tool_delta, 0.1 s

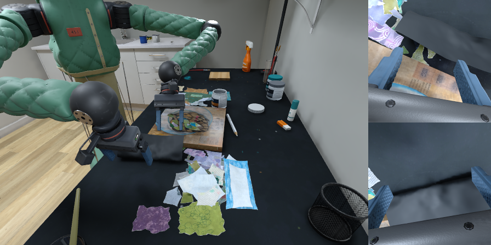R -174 347 369, 5 97 25, -98 0 20, 108. L -71 359 537, -3 80 -60, -100 -2 3, 70. Camera 1201, -3 53 84, 100 5 0

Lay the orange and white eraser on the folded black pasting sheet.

R521512484500499501500 L495457493510499485500
